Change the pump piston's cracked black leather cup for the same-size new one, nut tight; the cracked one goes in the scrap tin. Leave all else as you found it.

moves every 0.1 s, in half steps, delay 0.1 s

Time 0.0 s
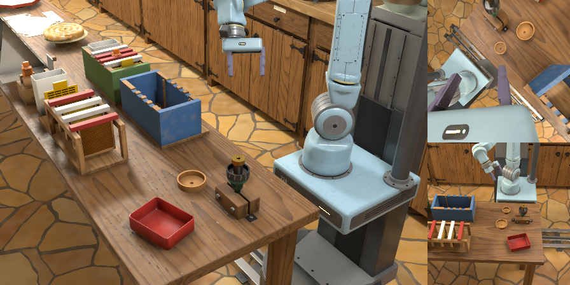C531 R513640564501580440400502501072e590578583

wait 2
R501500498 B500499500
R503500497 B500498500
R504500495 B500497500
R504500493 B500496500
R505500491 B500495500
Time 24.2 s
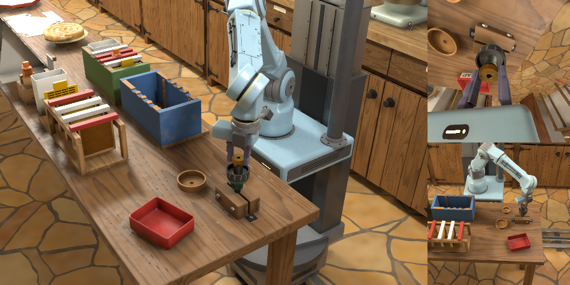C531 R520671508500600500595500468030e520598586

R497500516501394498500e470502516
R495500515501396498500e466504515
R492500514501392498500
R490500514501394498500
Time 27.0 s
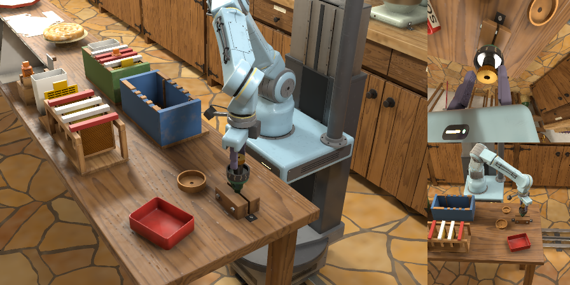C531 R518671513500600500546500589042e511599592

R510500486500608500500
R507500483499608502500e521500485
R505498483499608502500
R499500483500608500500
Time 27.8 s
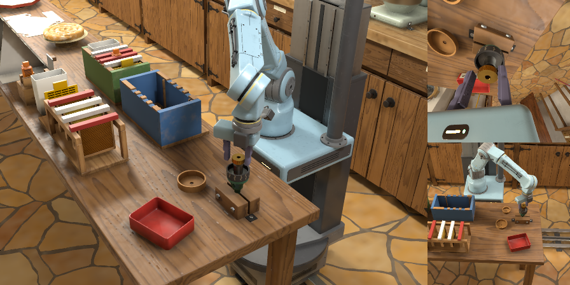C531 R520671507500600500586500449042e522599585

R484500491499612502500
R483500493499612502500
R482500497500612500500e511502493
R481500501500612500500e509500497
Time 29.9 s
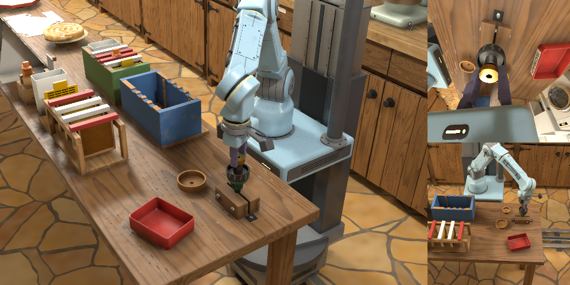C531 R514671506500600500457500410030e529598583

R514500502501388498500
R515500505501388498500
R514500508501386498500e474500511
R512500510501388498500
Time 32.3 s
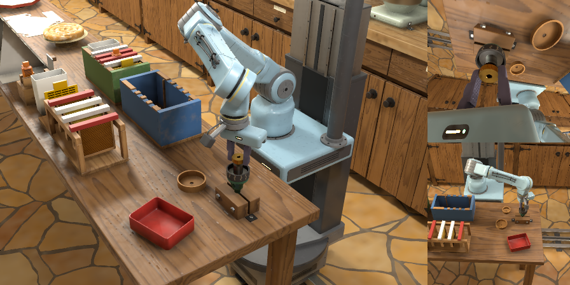C531 R513671511500600500411499546031e491615590

R497500503500516500500
R503500505500540500500
R510500509500570500500e534464512
R511502512500592500500e569436514
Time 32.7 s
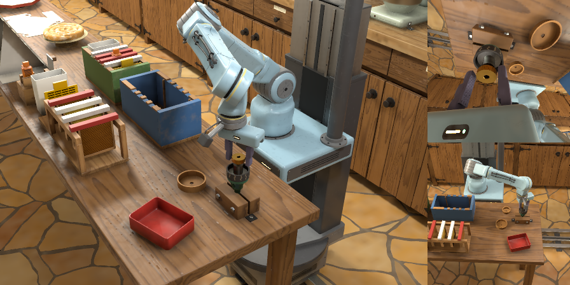C531 R512671512500600500416500555042e490614590

R516498511499602502500e580434511
R515498506499602502500e558456507
R515500505500600500500
R515500500500602500500
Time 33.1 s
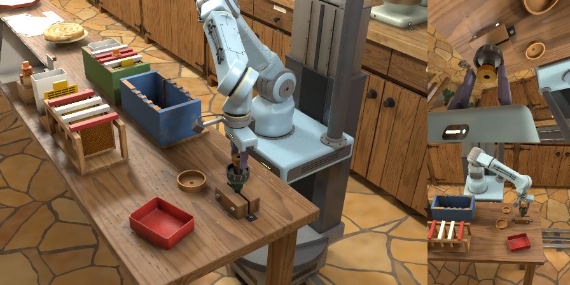C531 R515671514500600500472500596042e504602593

R516500496500604500500
R516500494500602500500
R515500492502602501500
R514498489501604502500
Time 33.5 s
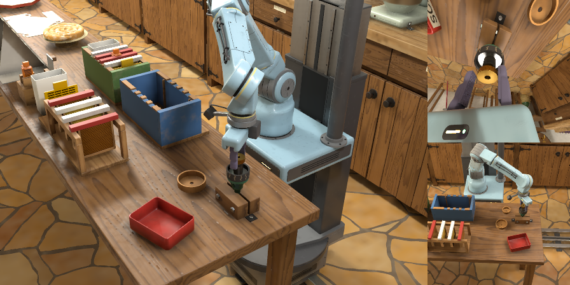C531 R518671513500600500547500588042e511599592

R510500486499606502500e523498486
R506500485500608500500
R503500482500608500500
R503500482501608502500
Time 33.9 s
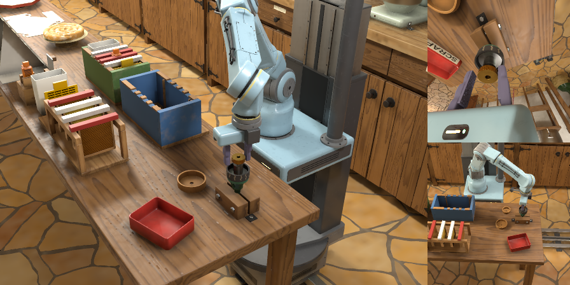C531 R520671510500600500596500529042e516598589

R499500483499610502500
R492502483500612500500
R489500486500612500500
R487500488500612500500
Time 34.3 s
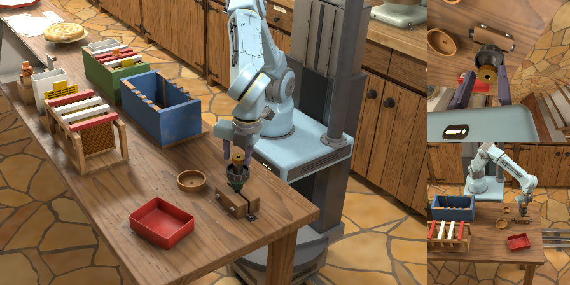C531 R520671507500600500586500449042e522599585

R484498489500614500500
R483500493502614501500e512504489
R482502497502612501500e511502493
R483502501500612500500e514498496
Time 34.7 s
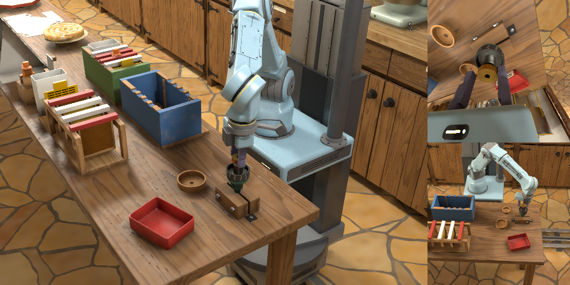C531 R517671504500600500519500402042e525599583

R484500506499614502500e516496501
R485498510499612502500
R489500509500592500500
R497500510500562500460
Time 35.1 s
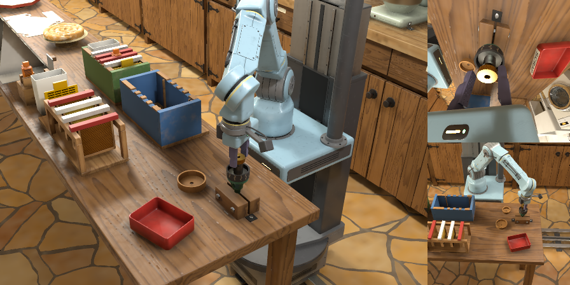C531 R513671505500600500439500421042e529598582

R500500506500534500460
R501498504500512500460
R499500502
hold
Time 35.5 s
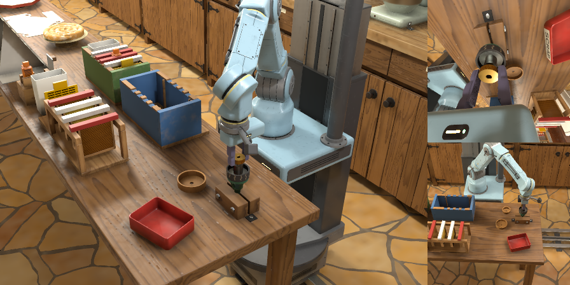C531 R513671507500600500418500443031e531598583

R500500500500498500500
hold
hold
R501500498500480500500
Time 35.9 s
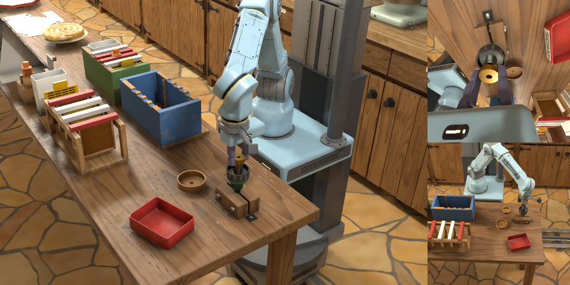C531 R513671507500600500418500442030e531598583

R503498497500456500500
R506498495500424500500
R510498495500400500500
R512496495501390498500
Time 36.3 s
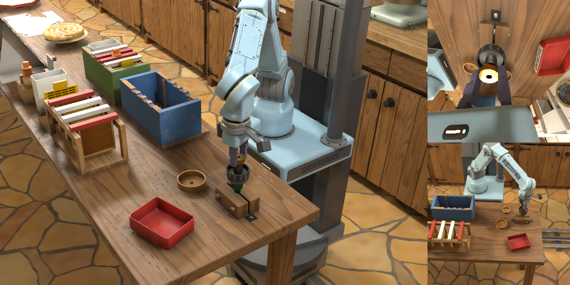C531 R514671506500600500449500414030e529598583

R513496498501390498500
R514494502500388500500
R513494504500388500500
R512494508501386498500
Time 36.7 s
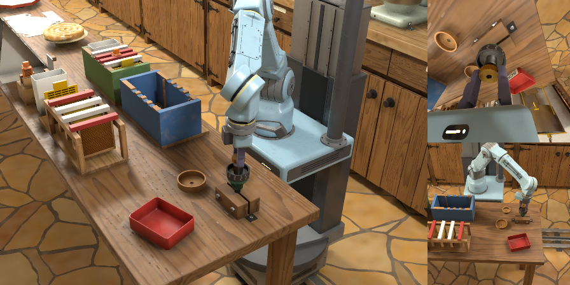C531 R517671505500600500530500405030e526599583

R511494512500388500500e475498514
R509494513500390500500
R506494514500392500500
R502494515500390500500
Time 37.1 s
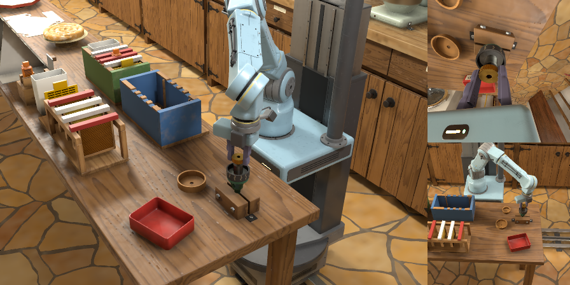C531 R519671507500600500591500458030e521599586

R500494515501392498500
R497494516501392498500
R494494515500392500500
R492494514500394500500
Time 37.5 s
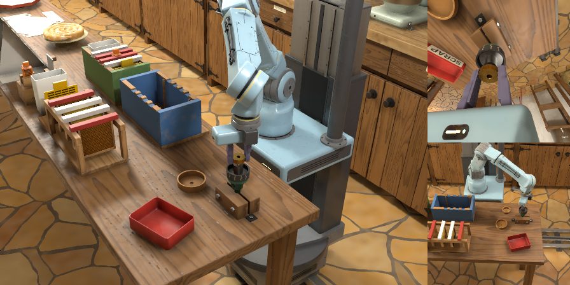C531 R520671510500600500593500536030e517598589

R488494511500394500500
R487494509500396500500e467508511
R486494506501398498500
R486494504501396498500
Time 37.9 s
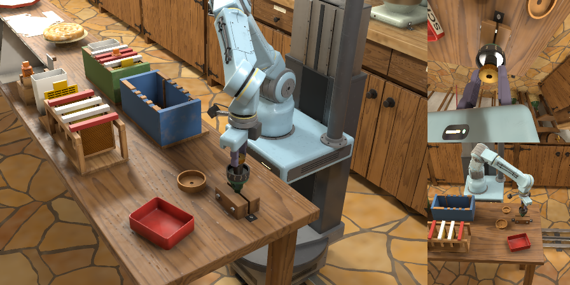C531 R518670512500600500539500592030e511600591

R485494502498398499500
R485494500498398499500
R487494496500396500500e465522500
R487494494501394498500e439544495
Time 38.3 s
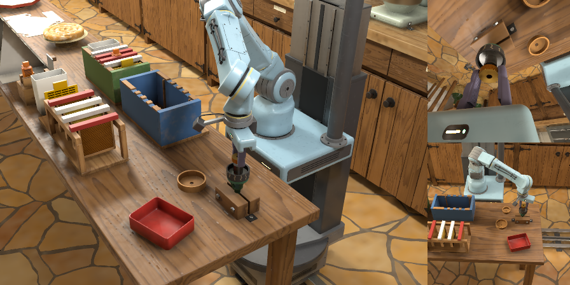C531 R515670513500600500464499593030e505602592

R490496493499398498500e424562490
R490502491499418498500e439558488
R494500492500442500500e470534489
R499500498500468500500
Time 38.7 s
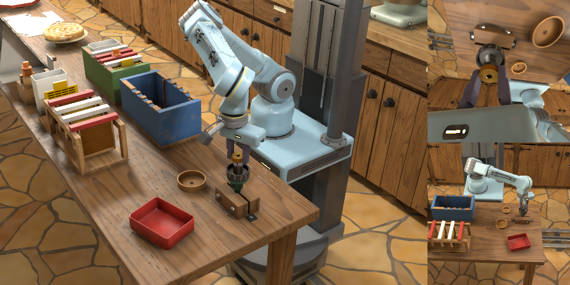C531 R512670511500600500414500550030e492613590

R500500500500488500500
hold
hold
R494488500500508500500
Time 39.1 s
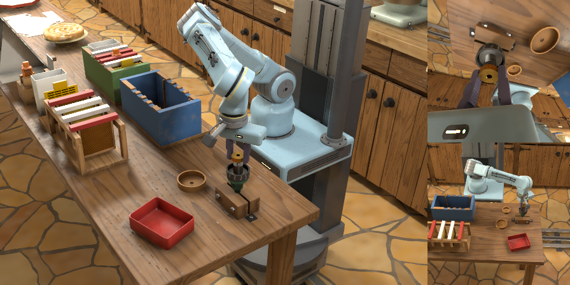C531 R512670511500600500409500542030e490614590

R484478499500516500500
R471480498500526500500
R463488497500534500500
R459492496500538500500
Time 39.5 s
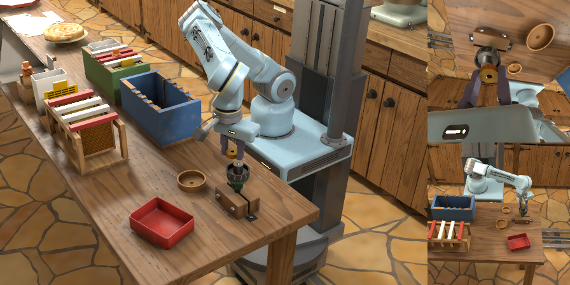C531 R508666510500600500416500554030e491613591

R459500496500538500500
R459520496500538500500
R459542498500538500500e476524497
R461572499502536501500e466538496
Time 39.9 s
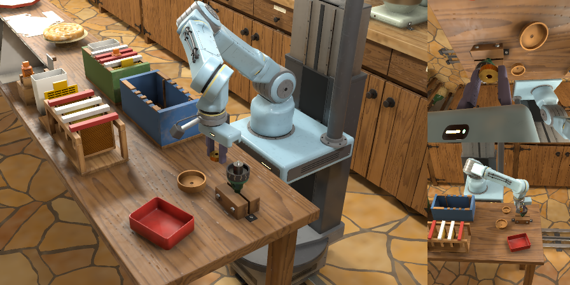C531 R499668510500600500435500576030e490614591

R461594497500536500500e462546493
R463602497499536502500e462548493
R463604499499534502500
R471592498500526500500
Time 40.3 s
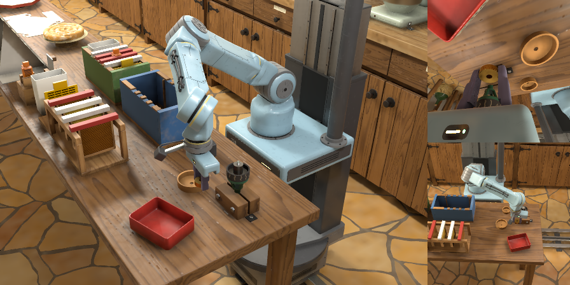C531 R491689509500600500458500591030e482623589

R480574498500518500500
R492550500498510499500
R498530499498504499511
R500512500500500500500
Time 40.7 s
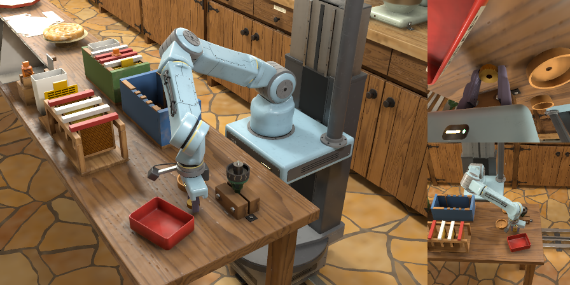C531 R487703509500600500470500595030e478631588

R500504500
hold
hold
hold
R501478502499500502500
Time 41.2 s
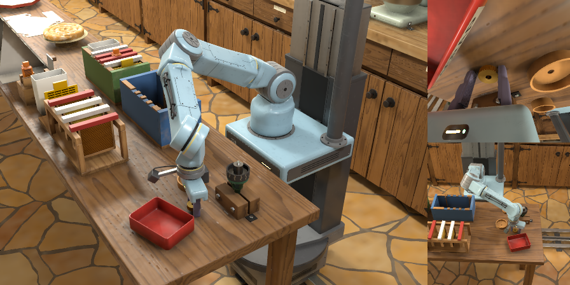C531 R487704509500600500469500595042e477632587

R505456506498498506496e509474513
R515442505494492515500
R524440503491486524500
R532436503489486530500
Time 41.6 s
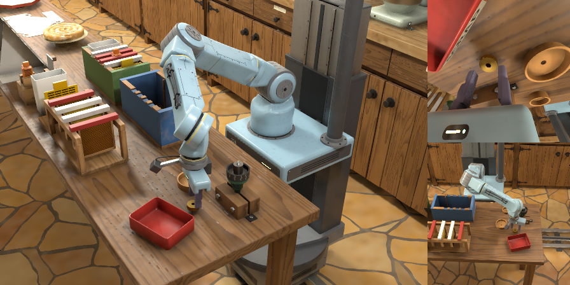C531 R488696509495600498467500594037e479627590

R534434504488486532500
R533440501487484531500e544442519
R533448501485484529500e540450520
R533454501485484529500e542452521
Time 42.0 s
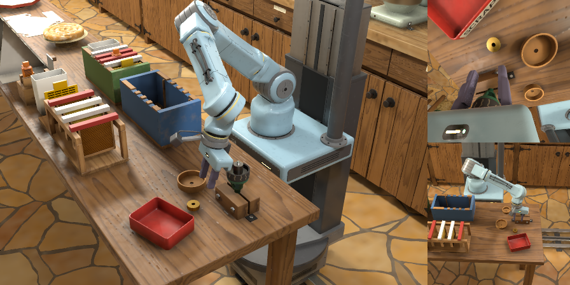C531 R495683510473595487456500590038e489613593

R535458502485484531500e544456519
R535464502483484528500
R535468502481486528500
R535472500481486528500
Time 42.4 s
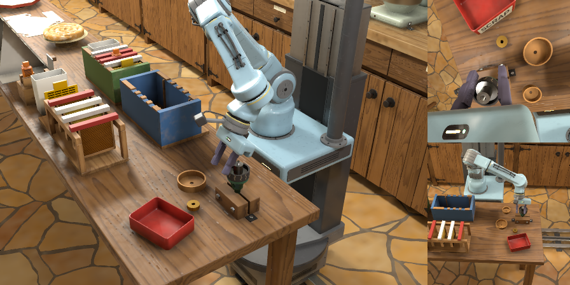C531 R503674511456585472446500584038e499603598

R535474500481484528500
R531478501482486524500
R527484502484490518500
R515492500490494512500
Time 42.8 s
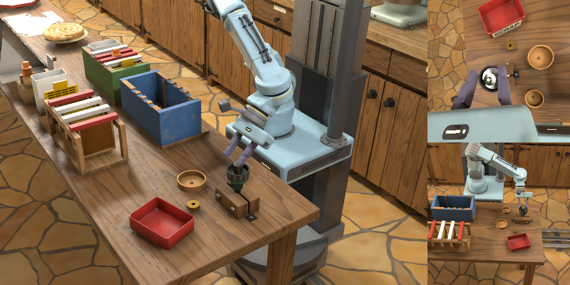C531 R510668511444570455437500578038e508596600

hold
R500500500
hold
R500502500
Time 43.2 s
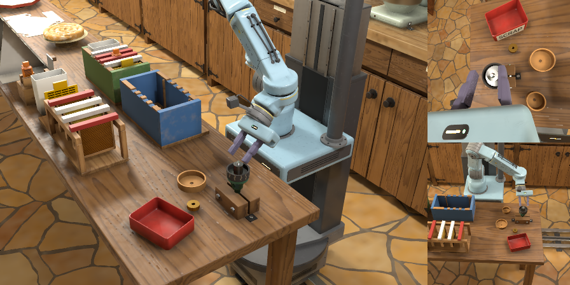C531 R512667511442565451435500576038e510595601

R498518499e486510490
R501534498
R503534497
R506526495500500500462
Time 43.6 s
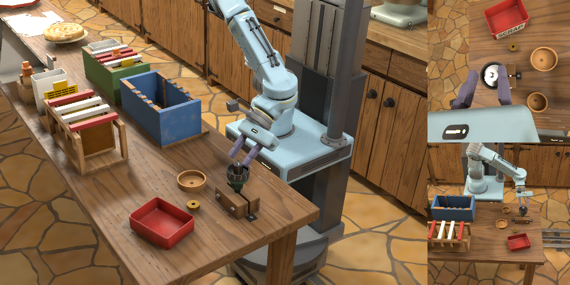C531 R512671511442565451435500576038e508597599

R503514497
R501506496
hold
hold
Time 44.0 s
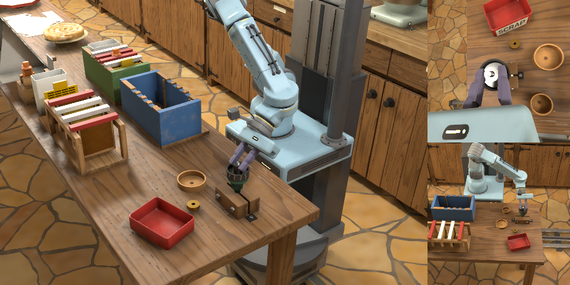C531 R513674510442565451435500576023e508598596

hold
R500482500
R500462500
R500444500
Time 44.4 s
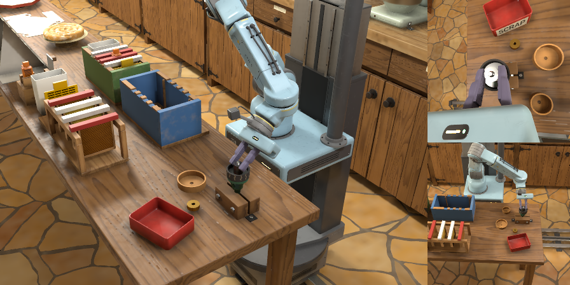C531 R513674510442565451435500576023e508598596

R500438500e513480533
R507450504500498500500
R518470510500496500500
R543498517498492499500
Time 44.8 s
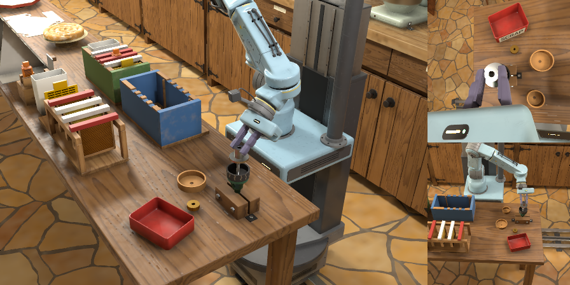C531 R513662510442565450435500576023e511594603

R564524525498486499500
R569550529500484500500e506502485
R561568526500488500500e498514466
R552582522500490500500e496524451
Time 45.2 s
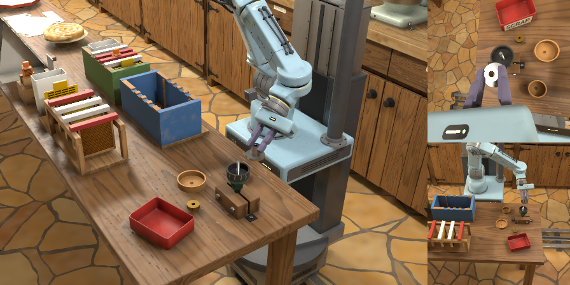C531 R525666515447565445428500570023e514592603

R547588518500490500500e497532441
R541588516500492500500e496538434
R537586515500492500500e498542430
R530576513
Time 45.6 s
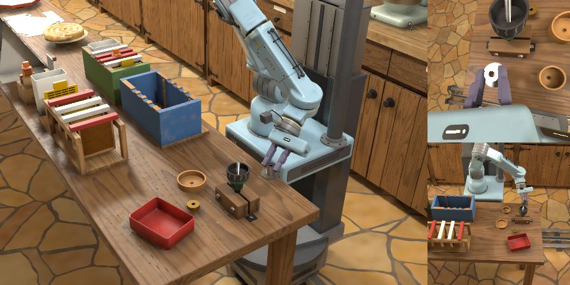C531 R535684520451564441424500564023e514599591

R516558509501496498500
R507538504
R501526502502500501515
R500512500
